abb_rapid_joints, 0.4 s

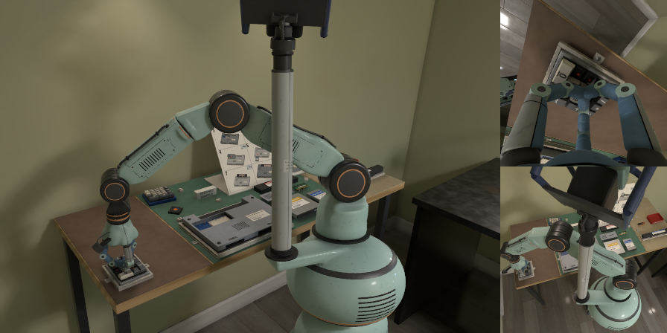R joints -80 52 75 -10 51 66, 89 608 883, 1 1 -100, 94 35 1, 0, tips 0 -6 131, 5 3 131, -6 3 131. Torso joints 283. Base. Camera -958 622 1617, 86 -32 -39, -33 -94 3
MoveAbsJ [-79.8,52.4,75.1,-9.9,51.2,65.7], vmax, fine, tool0;
g_MoveTo 0.0;
Set_thumb [0.0,-5.7,130.9];
Set_index [5.5,3.2,131.4];
Set_middle [-5.6,3.4,131.2];
Set_torso [282.7];
Set_base [0.0,0.0,0.0];

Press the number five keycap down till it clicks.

MoveAbsJ [-77.8,44.4,84.6,-11.4,45.7,70.2], vmax, fine, tool0;
g_MoveTo 29.7;
Set_thumb [0.0,-23.1,132.7];
Set_index [20.8,12.3,132.4];
Set_middle [-20.9,12.4,132.0];
Set_base [0.0,0.1,0.0];
